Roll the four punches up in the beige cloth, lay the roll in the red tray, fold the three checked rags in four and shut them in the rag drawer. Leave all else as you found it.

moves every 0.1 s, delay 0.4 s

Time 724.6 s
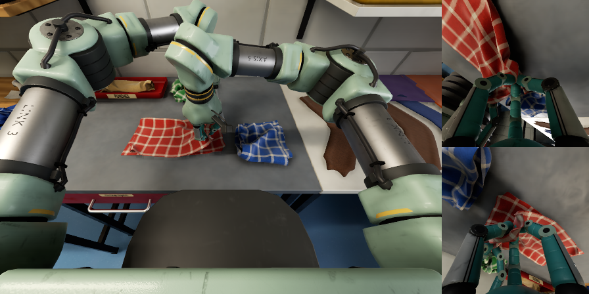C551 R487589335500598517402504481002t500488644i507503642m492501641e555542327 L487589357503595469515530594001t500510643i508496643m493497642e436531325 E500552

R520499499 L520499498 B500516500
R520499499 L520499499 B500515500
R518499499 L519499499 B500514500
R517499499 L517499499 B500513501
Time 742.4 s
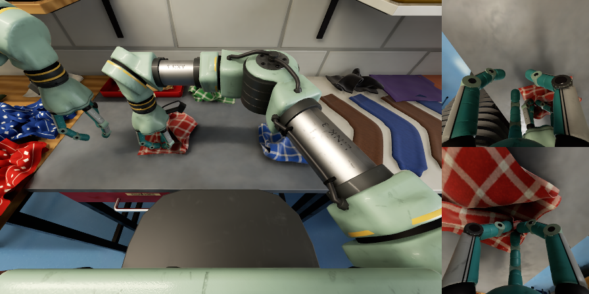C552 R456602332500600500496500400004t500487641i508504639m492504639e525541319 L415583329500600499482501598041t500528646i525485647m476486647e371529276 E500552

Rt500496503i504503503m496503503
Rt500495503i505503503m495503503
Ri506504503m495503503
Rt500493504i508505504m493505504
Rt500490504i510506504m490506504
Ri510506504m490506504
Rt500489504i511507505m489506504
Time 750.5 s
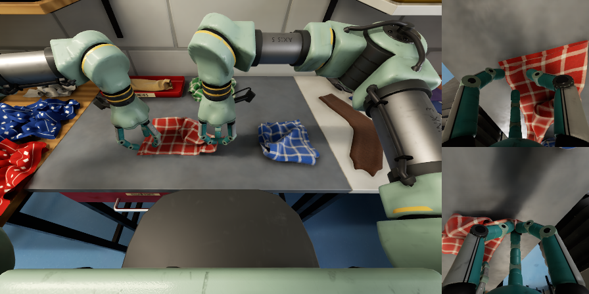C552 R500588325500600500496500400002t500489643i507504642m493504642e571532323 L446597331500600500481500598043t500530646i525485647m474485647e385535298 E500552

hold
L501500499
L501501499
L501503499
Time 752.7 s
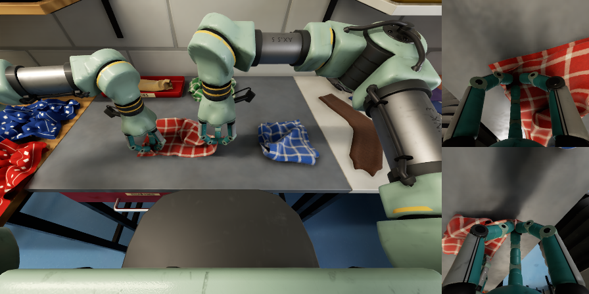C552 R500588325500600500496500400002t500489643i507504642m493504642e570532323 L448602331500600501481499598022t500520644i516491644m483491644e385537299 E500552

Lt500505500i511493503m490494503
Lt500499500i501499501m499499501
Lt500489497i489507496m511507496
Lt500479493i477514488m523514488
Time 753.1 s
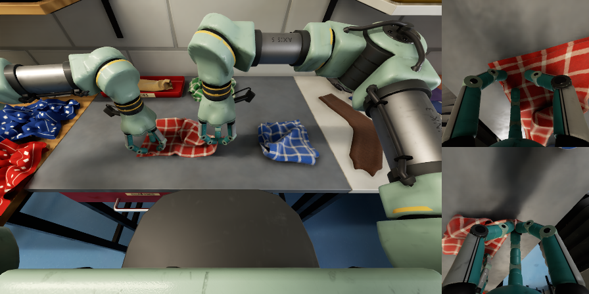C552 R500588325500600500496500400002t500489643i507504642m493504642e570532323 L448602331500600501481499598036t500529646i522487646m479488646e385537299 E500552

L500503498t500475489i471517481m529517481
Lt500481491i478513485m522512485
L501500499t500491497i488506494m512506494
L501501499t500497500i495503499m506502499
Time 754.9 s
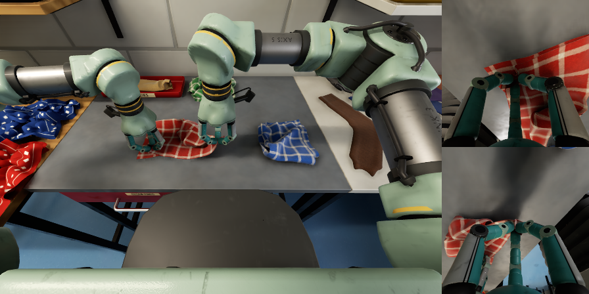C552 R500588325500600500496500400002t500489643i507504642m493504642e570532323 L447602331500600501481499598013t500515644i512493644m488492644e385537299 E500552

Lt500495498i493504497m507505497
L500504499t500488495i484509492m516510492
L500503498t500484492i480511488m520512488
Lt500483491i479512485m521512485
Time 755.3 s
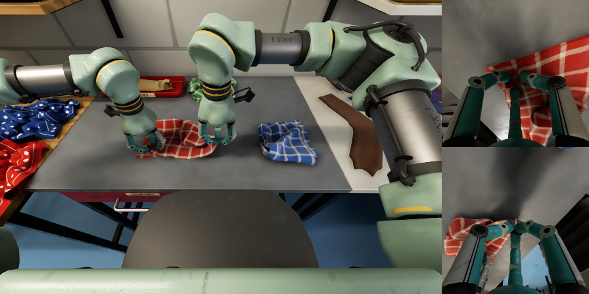C552 R500588325500600500496500400002t500489643i507504642m493504642e570532323 L448602331500600501481499598023t500520645i517490645m483490645e385537299 E500552

L501501497t500485493i482510488m518510488
L501502498t500487493i484509489m516509489
Lt500489495i486509491m515508491
L501503498t500490496i488507493m513507493
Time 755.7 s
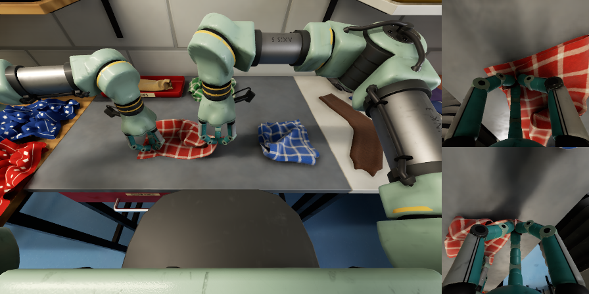C552 R500588325500600499496499400002t500489643i507504642m493504642e570532323 L447602331500600501481499598005t500512642i508495641m492496641e385537299 E500552

Lt500492497i490506494m511506494
Lt500486493i483510488m518510488
Lt500485492i482511487m519510487
Lt500481489i477514482m523513482
Lt500480488i476514481m524514481
Li476515480m525514480
Lt500480488i476515480
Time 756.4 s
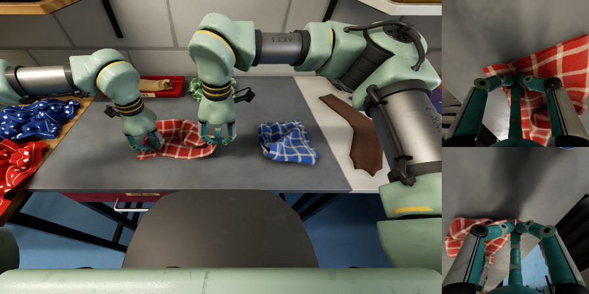C552 R500588325500600500496500400002t500489643i507504642m493504642e570532323 L448602331500600501481499598004t500512643i508495642m492496642e385537299 E500552

hold
hold
Li476516479
hold
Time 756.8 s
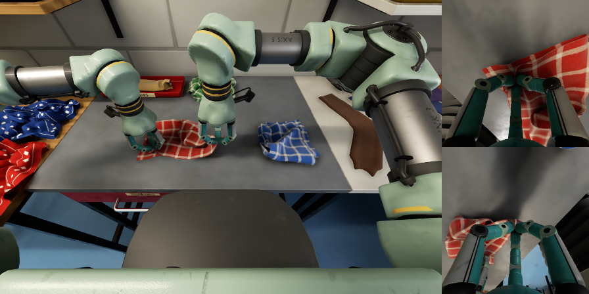C552 R500588325500600500496500400002t500489643i507504642m493504642e570532323 L448602331500600501481499598003t500511643i507494643m492497642e385537299 E500552

hold
hold
L500503499
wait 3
Li477516480
L501502499
R507495501 L501491499
R516489502 L501477499
R523484503 L501464499t500479487
R526480503 L502458499m526512479
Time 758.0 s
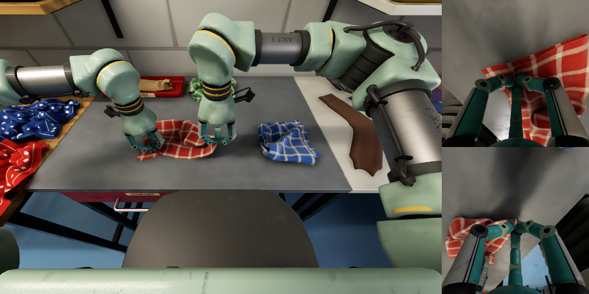C552 R500588325500600500496500400002t500489643i507504642m493504642e570532323 L447602331500600501481499598002t500511643i506494642m492498642e385537299 E500552

R525479503 L501457500
R522477503 L501459501499500500500
R519476503 L501460501
R516475502 L501460501
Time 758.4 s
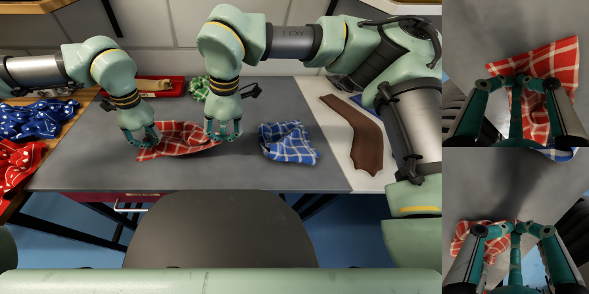C552 R506584326500600500496500400002t500489643i507504642m493504642e576529321 L448594331500600500481500598002t500511643i506494642m491498642e386533298 E500552

R513474502 L500460501
R511472501500501499500 L499460501500501500500m527513479
R509470501t500521487i476486480 L498461502
R508468500500502499500 L497461503500501501500
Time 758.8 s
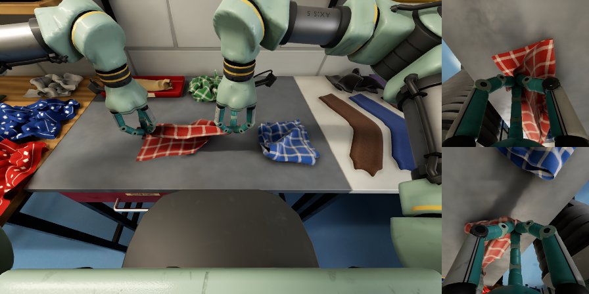C552 R512577328499600500497500400002t500489643i507504642m492504642e582524318 L448581331500600499481501598002t500510643i505494642m491497643e387525297 E500552

R508466500m526487479 L497461503500502501500i477517479m528513478
R508464500500503499500 L497461504500502501500
R508463500500504499500 L496461505500503501500
R508462499500504499500 L495461506500503501500t500479487
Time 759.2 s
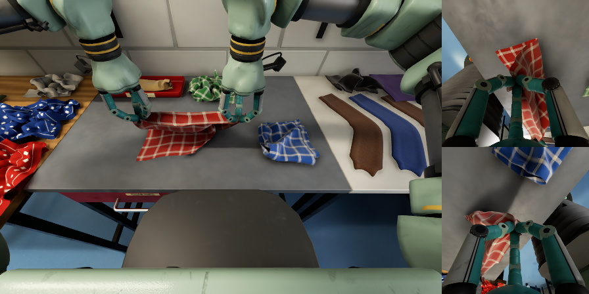C552 R514568329500600500496500400003t500489643i506504642m491503643e583518316 L448568332501600499482501598003t500510643i505494643m490498643e389518295 E500552

R507461499500504499500 L495461506500503501500i477517478m530513477
R507461499499504499500 L496461506501503501500
R506462499499505499500m528488478 L496461507501504501500m531514476
R506462499499505499500 L496462508501504502500i477518478
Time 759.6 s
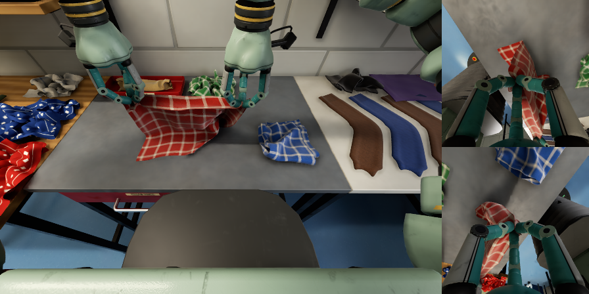C552 R515556329499600500492500400003t500489644i506504642m490502643e583510312 L448556334501600499486501599003t500510643i504493643m489498644e392511294 E500552

R505463498500506499500 L496462509501505502500
R504463497500506499500 L496463511501505503500
R504463495500507499500 L497463512501506504500
R503463494500508499500 L497463514501506505500m532514475
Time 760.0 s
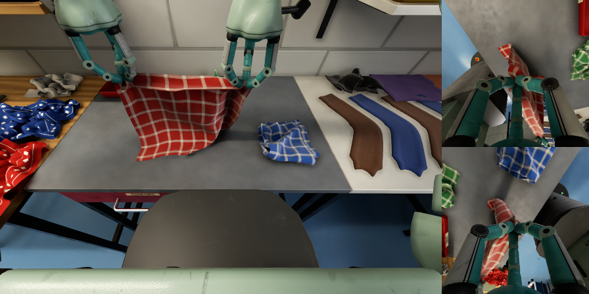C552 R516543329499600500488500401003t500489644i505504642m489502643e581502308 L448543336501600499491501600003t500509643i504493643m488497644e396503292 E500552

R502463493500509499500 L497463516502507506500
R502464493500509499500 L497464517502508506500
R502472494499507499500 L496473514502506505500
hold
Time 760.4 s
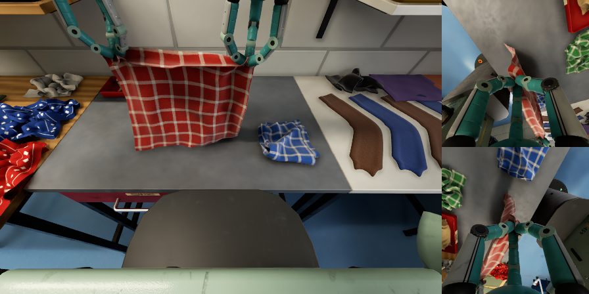C552 R516532329499600500481500402003t500489644i505504642m489502643e578494303 L448531339499600499498501600003t500509643i504493643m488498645e404494290 E500552

hold
hold
R504499498500501499500
hold
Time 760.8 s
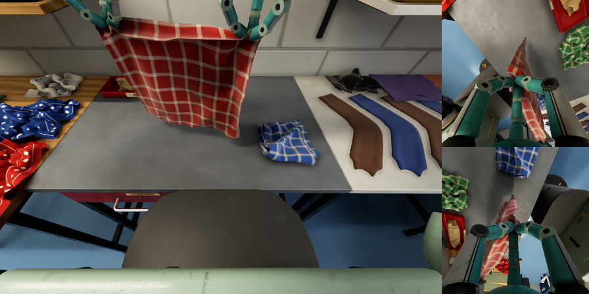C552 R515522327499600500474500404003t500489644i505504642m489502643e575488299 L449522343495600500505500600004t500509643i504493643m488498645e413487289 E500552

hold
hold
L495500502
R504500498
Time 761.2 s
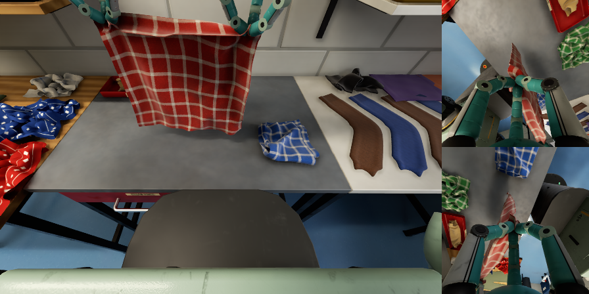C552 R515522327499600500473500404003t500489644i505504642m489502643e574488298 L449521343495600500506500600004t500509643i504493643m488498645e414487289 E500552

hold
hold
hold
hold
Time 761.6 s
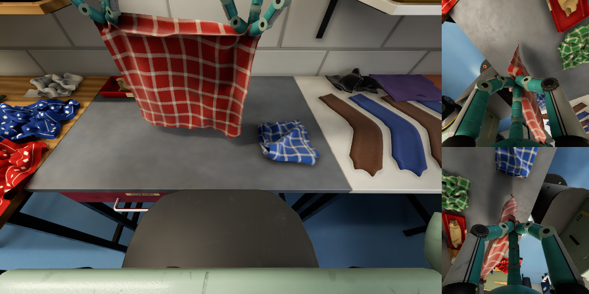C552 R515522327499600500473500404003t500489644i505504642m489502643e574488298 L449521343495600500506500600003t500509643i504493643m488498645e414487289 E500552

hold
hold
hold
hold
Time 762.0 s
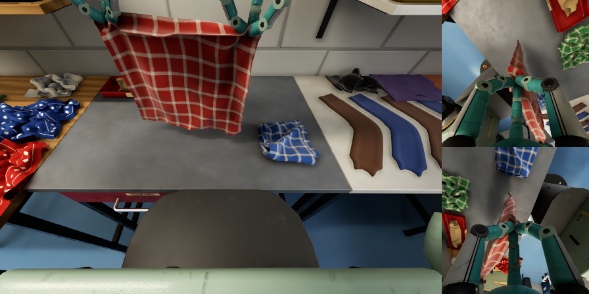C552 R515522327499600500473500404003t500489644i505504642m489502643e574488298 L449521343495600500506500600003t500509643i504493643m488498645e414487289 E500552

hold
hold
hold
hold
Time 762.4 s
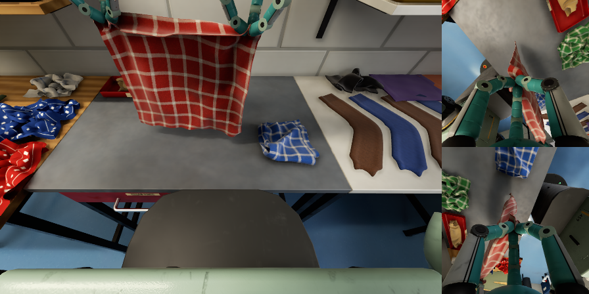C552 R515522327499600500473500404003t500489644i505504642m489502643e574488298 L449521343495600500506500600003t500509643i504493643m488498645e414487289 E500552

hold
hold
hold
hold
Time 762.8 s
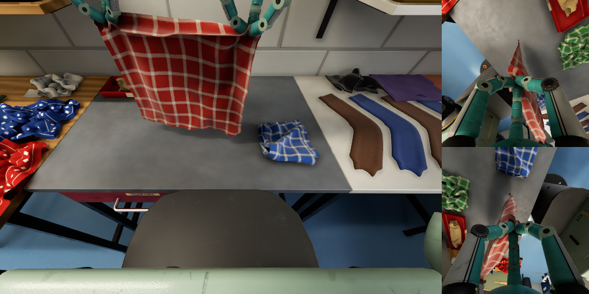C552 R515522327499600500473500404003t500489644i505504642m489502643e574488298 L449521343495600500506500600003t500509643i504493643m488498645e414487289 E500552

hold
hold
hold
hold
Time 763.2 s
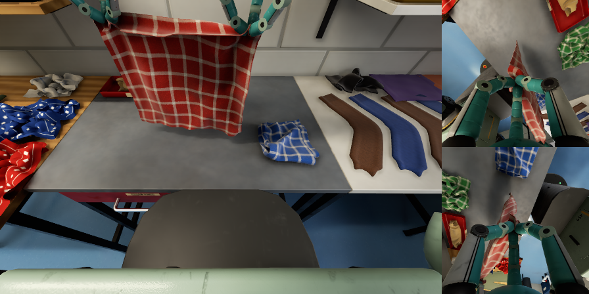C552 R515522327499600500473500404003t500489644i505504642m489502643e574488298 L449521343495600500506500600003t500509643i504493643m488498645e414487289 E500552

hold
R501499499500501498500 L497501502502499503500
R498499499 L499502502503499504500
R498499499499502498500
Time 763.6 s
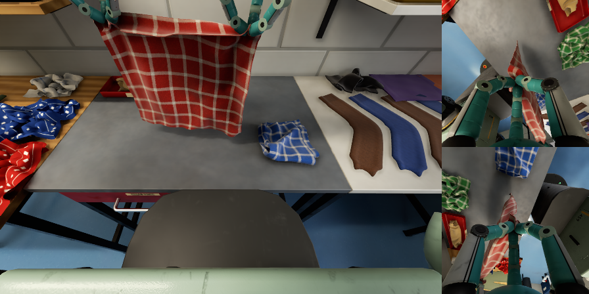C552 R515522327499600500473500404003t500489644i505504642m489502643e574488298 L449521343495600500506500600003t500509643i504493643m488498645e414487289 E500552

L498501502
R501500499
L498500501
hold
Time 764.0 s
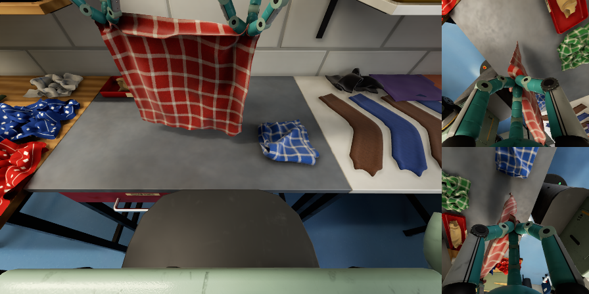C552 R514522327500600500472500404003t500489643i505505642m489502643e573488298 L449521344493600502505499600003t500509643i504493643m488498644e414487289 E500552

hold
hold
hold
hold
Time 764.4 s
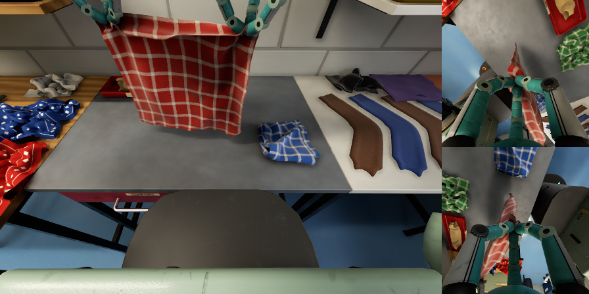C552 R513522327500600500471500404003t500489643i505505642m489502643e572487298 L449522344492600502505498600003t500509643i504493643m489498644e414486289 E500552

hold
hold
hold
hold
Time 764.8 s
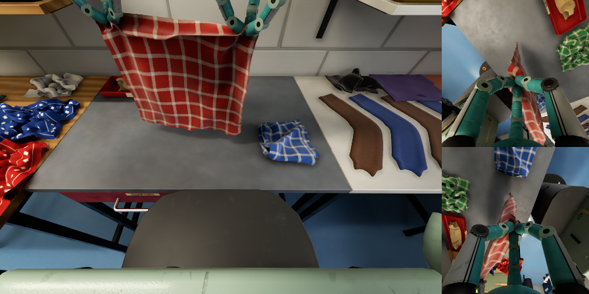C552 R513522327501600500471500404003t500489643i505505642m489502643e572487299 L449522344492600502505498600003t500509643i504493643m489498644e414486289 E500552

hold
hold
E501499
E504484
E510456
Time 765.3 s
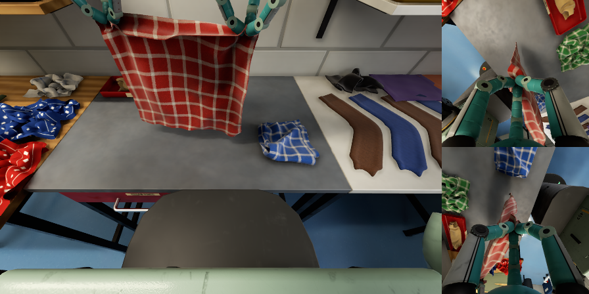C552 R513522327501600500471500404003t500489643i505505642m489502643e572487299 L449522344492600502505498600003t500509643i504493643m489498644e414486289 E500552

E516426
E520410
E519415
E513441
R502499498
